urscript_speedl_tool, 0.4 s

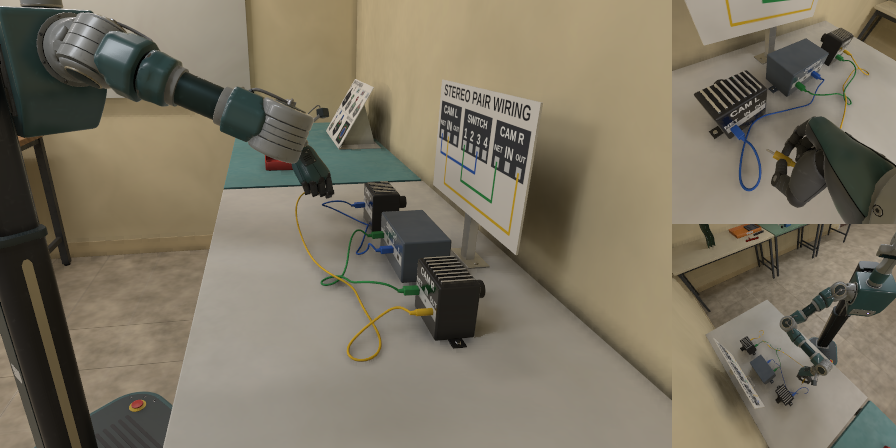R -30 380 1141, 18 91 36, 51 23 -83, 0, tips 20 35 105, 18 56 109, 7 45 62, -10 43 56, -22 42 51. Base. Camera 463, 0 37 93, 100 0 0

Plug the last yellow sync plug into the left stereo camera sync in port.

speedl(in_tool([0.013, 0.042, 0.032, -0.13, 0.12, 0.67]), a=5)
rq_move(254)
set_thumb([0.000, 0.000, 0.000])
set_index([0.000, 0.000, 0.000])
set_middle([0.000, 0.000, 0.000])
set_ring([0.000, 0.000, 0.000])
set_little([0.000, 0.000, 0.000])
set_base([0.000, 0.000, 0.000])
